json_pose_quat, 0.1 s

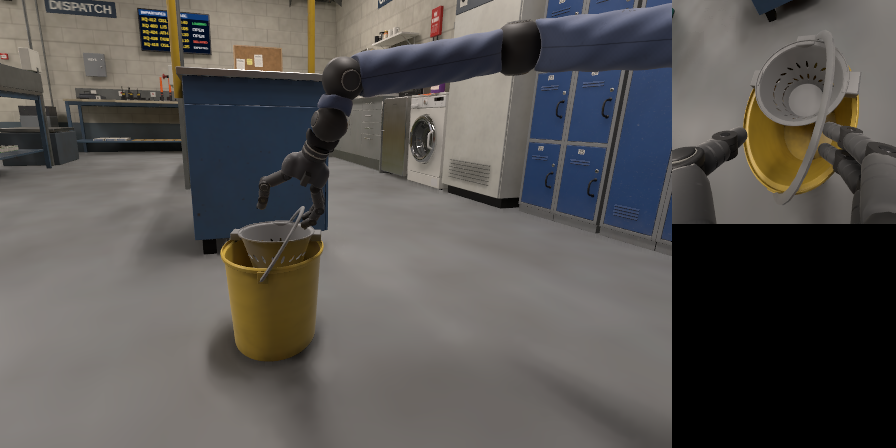R 795 -918 382, 29 -49 -82, -92 9 -37, 96, tips 0 -60 176, 15 59 178, -15 58 178. Camera 974 45 606, -30 -92 -26, -95 31 1
{"arm": {"position": [0.795, -0.918, 0.382], "rotation": [0.050, 0.609, -0.735, 0.295], "gripper": 0.096, "thumb": [0.000, -0.060, 0.176], "index": [0.015, 0.059, 0.178], "middle": [-0.015, 0.058, 0.178]}}

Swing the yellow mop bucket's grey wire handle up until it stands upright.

{"arm": {"position": [0.822, -0.927, 0.398], "rotation": [0.045, 0.611, -0.733, 0.296], "gripper": 0.095, "index": [0.015, 0.057, 0.178], "middle": [-0.015, 0.059, 0.178]}}
